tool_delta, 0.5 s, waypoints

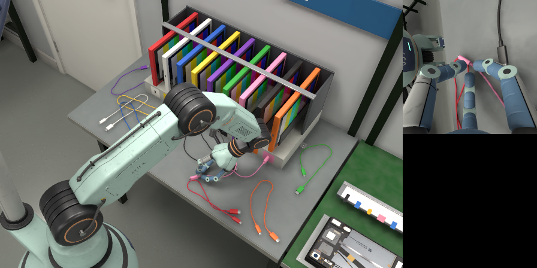R -4 1175 751, -68 73 -9, 72 68 10, 13, tips 0 -14 147, 13 7 146, -13 7 147. Base. Camera 1205, -1 79 62, 100 1 0

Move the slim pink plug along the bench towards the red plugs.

R500501501500500500503t500495500i500500500m500500500 B500500500
